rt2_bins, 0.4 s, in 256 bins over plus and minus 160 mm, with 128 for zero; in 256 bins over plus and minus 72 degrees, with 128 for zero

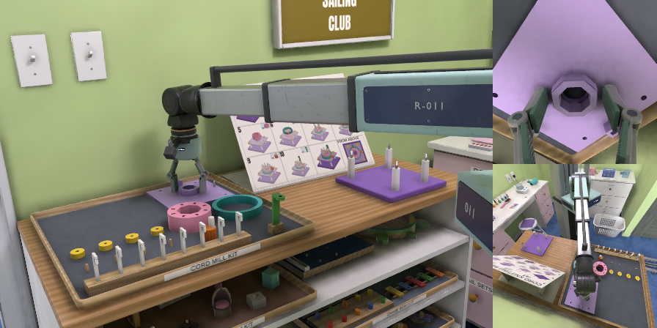R 662 -530 28, 0 -1 -100, 98 -20 0, 64. Base. Camera 471 619 421, 3 -96 -28, -100 -2 -5

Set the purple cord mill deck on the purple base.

0 128 128 128 129 129 128 149 128 128 128
